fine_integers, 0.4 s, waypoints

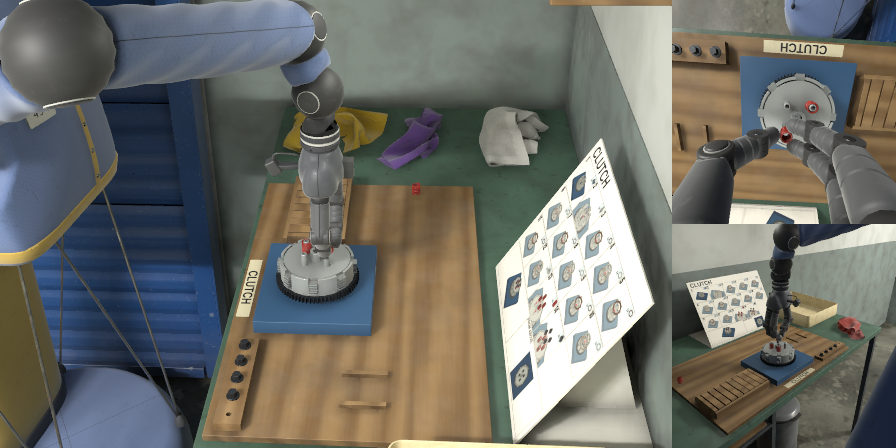R 676 -117 934, 0 0 -100, -19 98 0, 8, tips 0 -17 176, 15 12 177, -15 15 178. Base. Camera 1049 -1318 1805, -23 80 -56, 96 26 -3
67635,-11657,93390,-2920,31233,-33,802,0,-1695,17608,1517,1244,17657,-1517,1471,17792,0,0,0

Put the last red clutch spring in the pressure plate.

69186,2163,94658,-2925,31233,-29,1573,0,-1995,17608,1517,1908,17754,-1517,1905,17788,5,2,-4
